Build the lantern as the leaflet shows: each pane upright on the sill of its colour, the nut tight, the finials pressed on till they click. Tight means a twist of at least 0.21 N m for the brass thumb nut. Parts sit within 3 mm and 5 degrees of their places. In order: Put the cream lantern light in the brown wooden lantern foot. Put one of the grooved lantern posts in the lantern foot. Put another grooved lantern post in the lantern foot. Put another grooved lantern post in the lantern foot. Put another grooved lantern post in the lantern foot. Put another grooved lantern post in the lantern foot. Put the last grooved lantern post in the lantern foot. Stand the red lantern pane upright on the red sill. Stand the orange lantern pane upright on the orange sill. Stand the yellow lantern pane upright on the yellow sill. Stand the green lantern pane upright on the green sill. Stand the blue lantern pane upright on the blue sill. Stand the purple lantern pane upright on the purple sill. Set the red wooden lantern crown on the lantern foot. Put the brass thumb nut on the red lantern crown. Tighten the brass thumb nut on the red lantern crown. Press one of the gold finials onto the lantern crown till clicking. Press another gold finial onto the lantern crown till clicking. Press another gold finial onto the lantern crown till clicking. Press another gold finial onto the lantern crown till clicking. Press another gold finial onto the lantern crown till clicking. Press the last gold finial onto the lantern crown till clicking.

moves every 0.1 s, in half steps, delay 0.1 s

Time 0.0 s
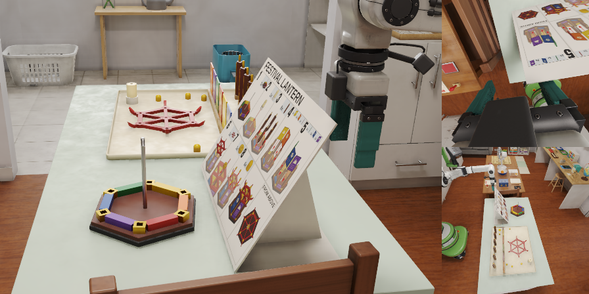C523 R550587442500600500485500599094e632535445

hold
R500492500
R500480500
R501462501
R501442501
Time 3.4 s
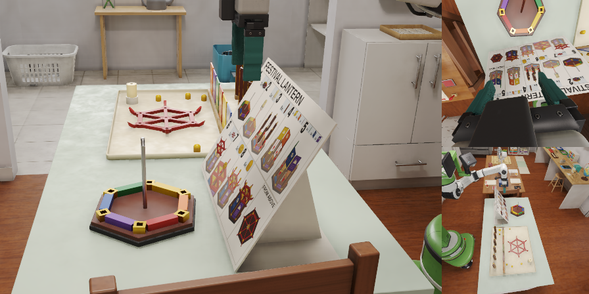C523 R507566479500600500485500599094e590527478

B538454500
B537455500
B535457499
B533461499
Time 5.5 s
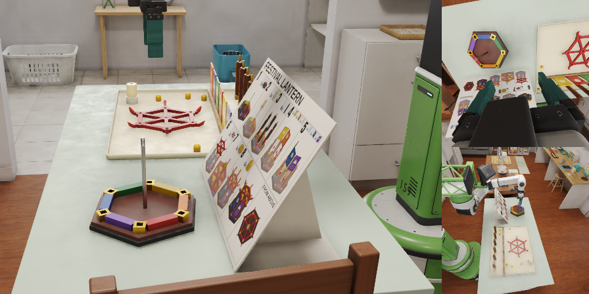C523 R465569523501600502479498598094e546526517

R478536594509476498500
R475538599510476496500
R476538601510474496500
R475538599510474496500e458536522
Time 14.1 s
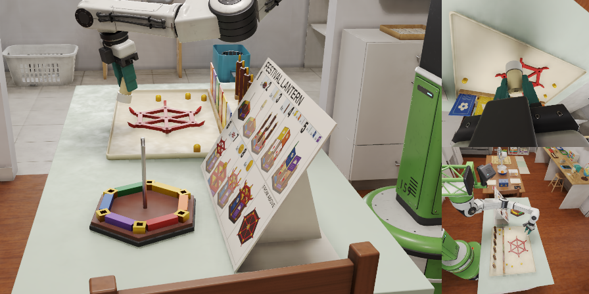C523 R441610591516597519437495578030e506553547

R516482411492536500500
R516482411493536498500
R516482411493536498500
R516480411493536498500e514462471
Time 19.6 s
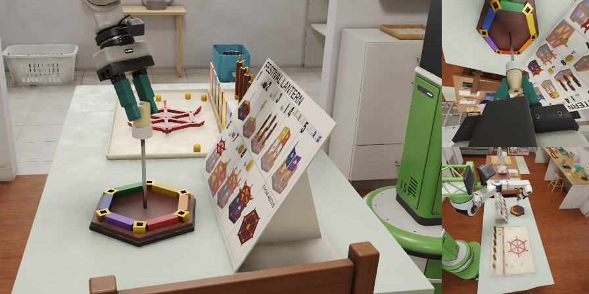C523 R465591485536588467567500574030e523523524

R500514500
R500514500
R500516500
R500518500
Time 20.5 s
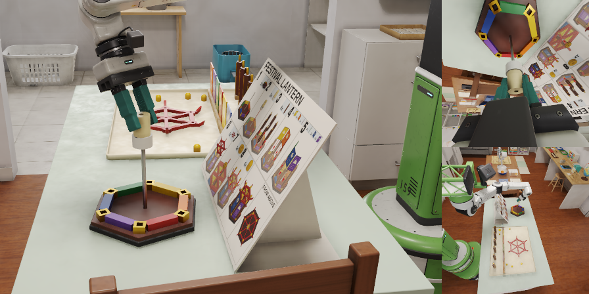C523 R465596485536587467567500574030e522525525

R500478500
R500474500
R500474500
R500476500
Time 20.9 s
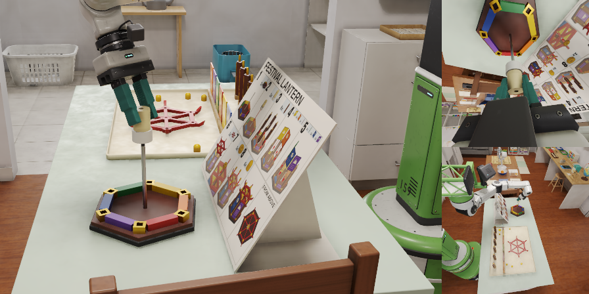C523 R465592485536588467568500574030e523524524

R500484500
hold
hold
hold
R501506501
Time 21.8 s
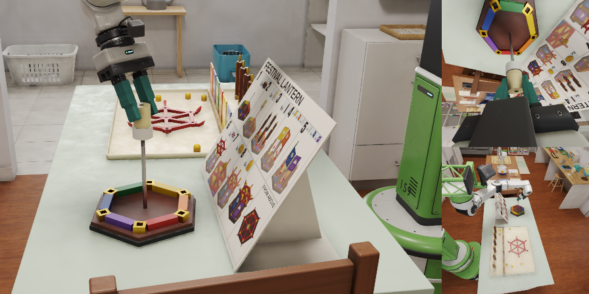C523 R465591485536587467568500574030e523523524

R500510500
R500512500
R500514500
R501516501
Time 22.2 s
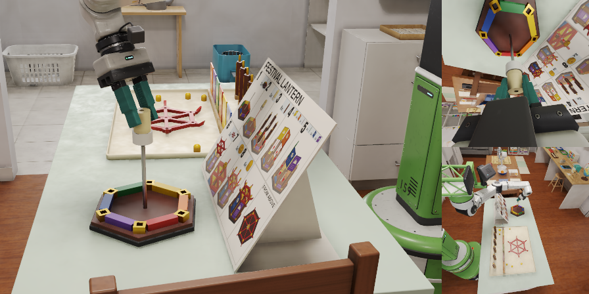C523 R465594485536587467568500574030e523525524

R501514501
R500508500
R500508500
hold
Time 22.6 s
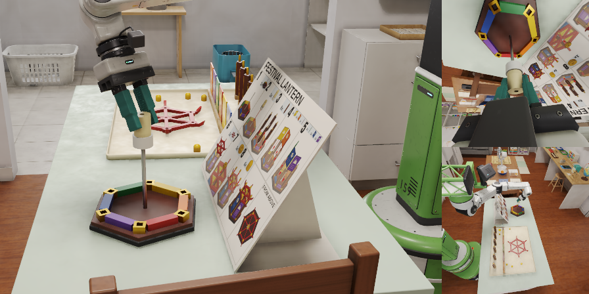C523 R465596485536587467567500574030e522526525

hold
R500498500
R500488500
R500478500
R500472500
R501474501
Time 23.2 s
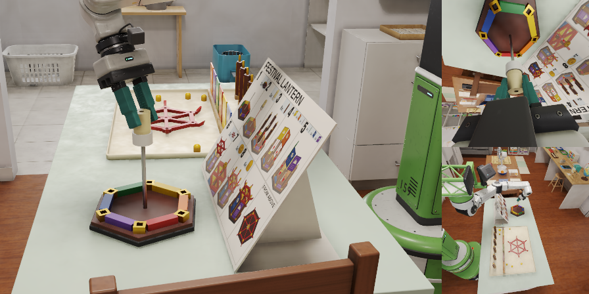C523 R465593485536588467568500574030e523525524

R501478501
R500486500
hold
hold
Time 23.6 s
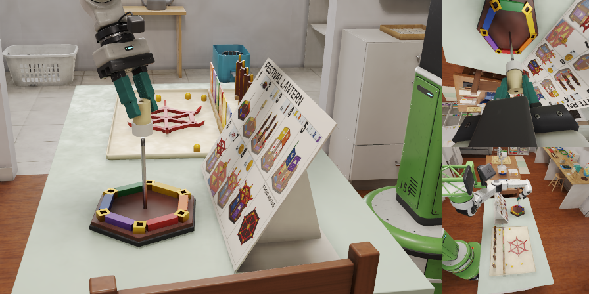C523 R465589485536588467568500574030e523523523

hold
R500506500
R500512500
R500514500
R500514500
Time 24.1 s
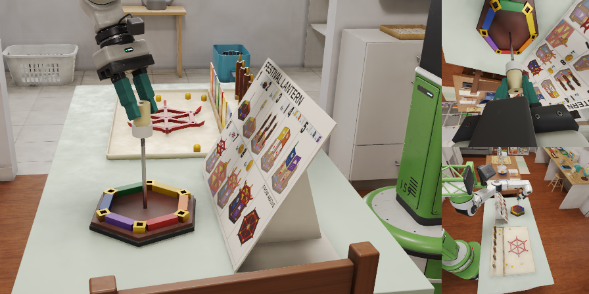C523 R465590485536587467567500574030e523524524

R500516500
R500516500
R501518501
R501518501
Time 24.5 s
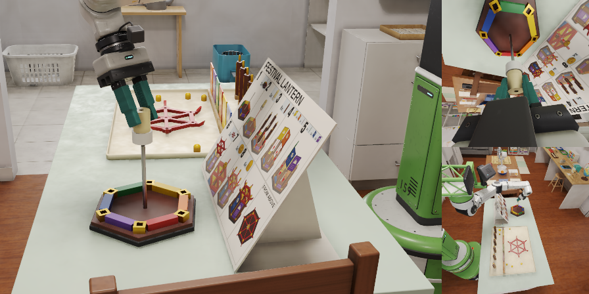C523 R465594485536588467568500574030e523526524

R500510500
R500506500
hold
hold
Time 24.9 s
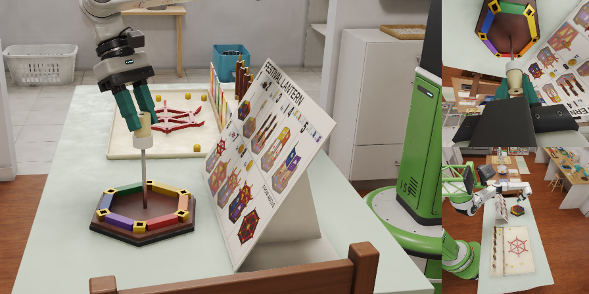C523 R465596485536587467567500574030e522526525

R500498500
R500488500
R500478500e502484496
R500472500e499478496
R500474500
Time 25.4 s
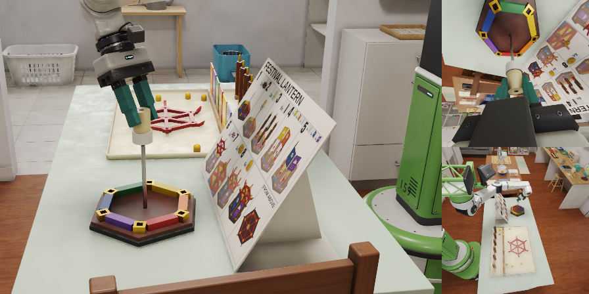C523 R465593485536587467568500574030e523525524

R501478501
R500484500
R500494500
hold
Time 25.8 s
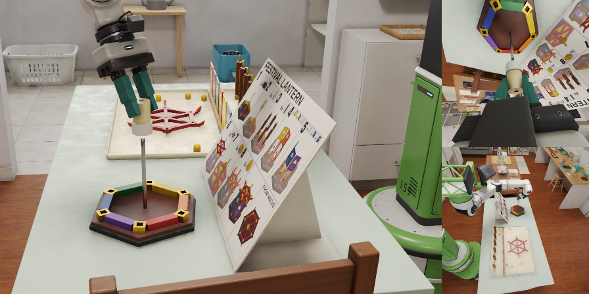C523 R465589485536588467568500574030e523522523

hold
R501508499
R501514499
R503516500
R501516501
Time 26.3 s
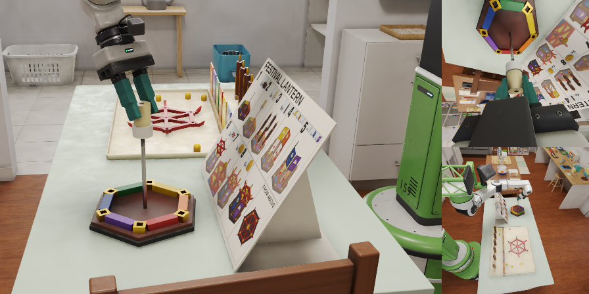C523 R465591485536587467568500574030e523523524

R500516500
R500516500
R500518500
R500518500
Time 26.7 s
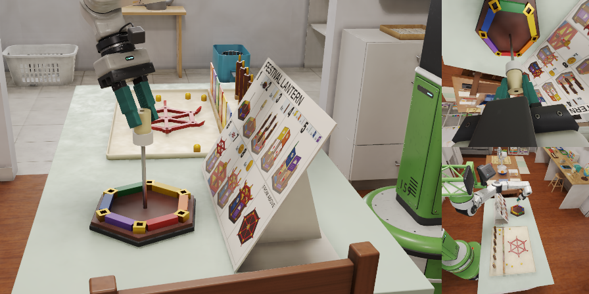C523 R465594485536587467568500574030e523525524

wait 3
R500504500
hold
hold
R499504501
hold
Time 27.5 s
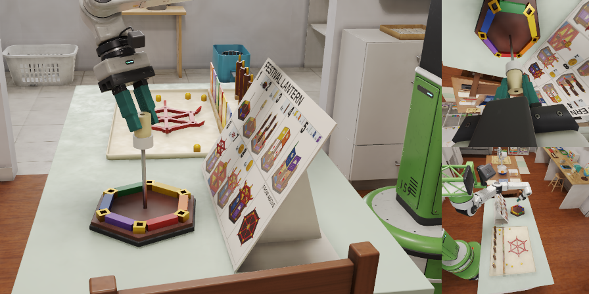C523 R465596485536587467567500574030e522526524

hold
hold
hold
R501512501
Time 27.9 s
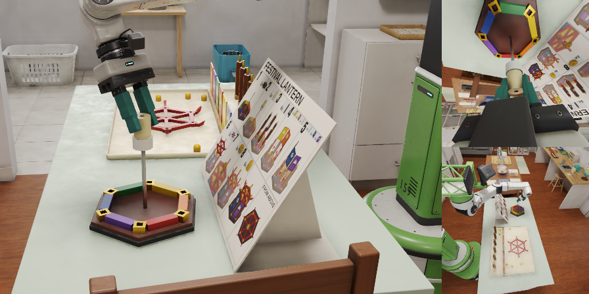C523 R465596485536587467568500574030e522526525

R501528501
R500548500
R500562500
R500570500
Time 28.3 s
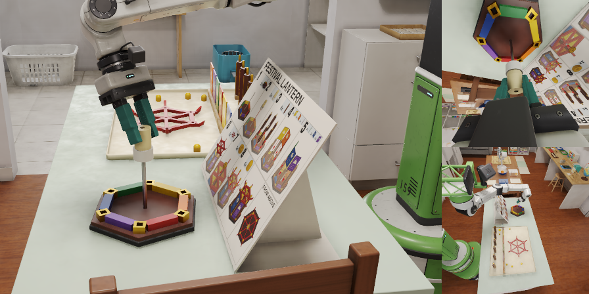C523 R465604485536587468567500574030e521529526

R500572500
R500572500
R500568500
R501556501
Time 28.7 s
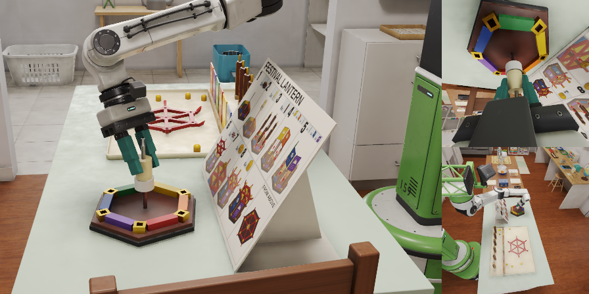C523 R465620485536587468567499574030e517538530

R500542503
R500530500
R500522500
R500510500
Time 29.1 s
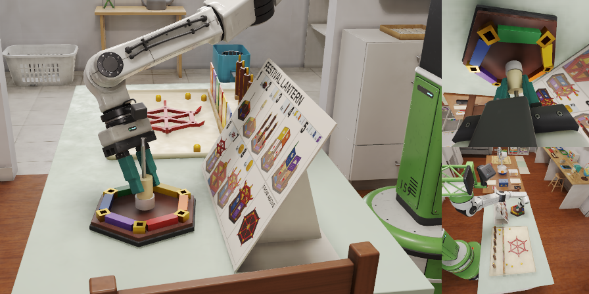C523 R465628485536587467568500574030e514543535

hold
hold
R500502500500500500520
hold
hold
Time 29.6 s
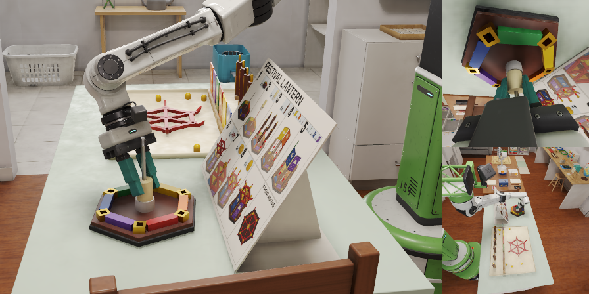C523 R465629485536587467567500574030e513543536

hold
R501500501
hold
R500498500
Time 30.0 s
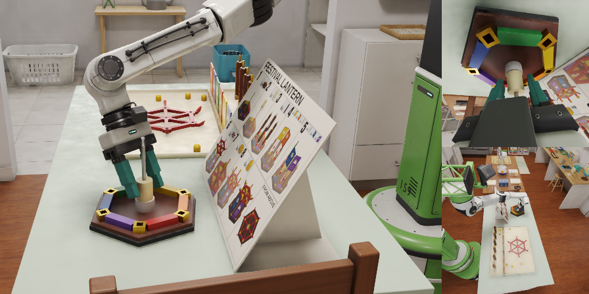C523 R465629485536587467568500574050e513544536

hold
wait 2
R500486500
R500468500
R501442499e522464471
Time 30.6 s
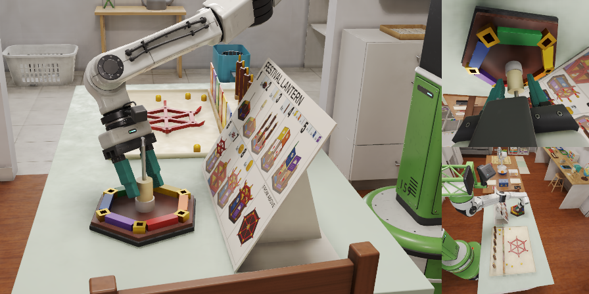C523 R465628485536587467568500574050e513543535

R500424500
R501410501
R501404501
R501404499
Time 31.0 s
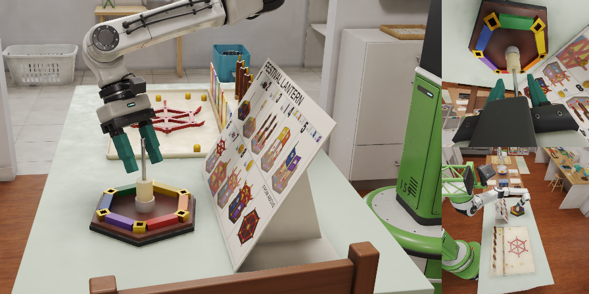C523 R465611485536587467568500574050e520532527

R501414499
R500436500
R500458500
R500480500
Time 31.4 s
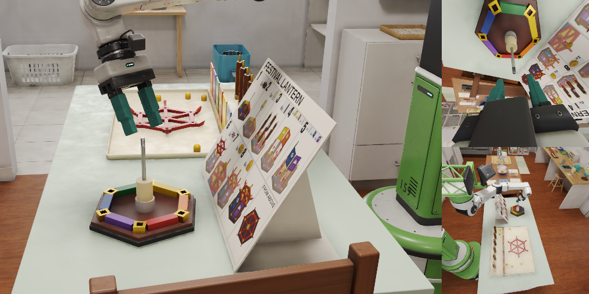C523 R465596485536588467568500574050e523526524

hold
R501500501
hold
hold
B502508500
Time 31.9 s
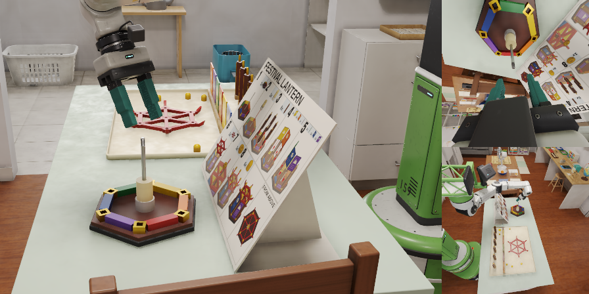C523 R465593485536587467567500574050e523525524

B505522500
B507534500
B508539500
B508537500
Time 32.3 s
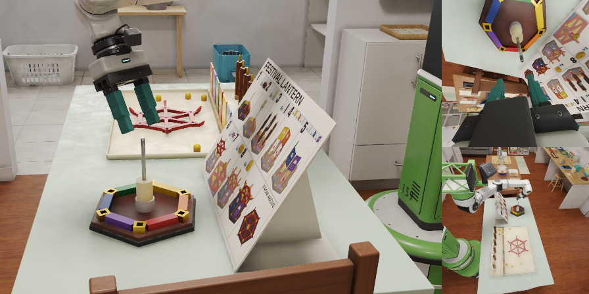C523 R465593476536587467567500574050e522525515

B507529500
B504516500
hold
B500503500
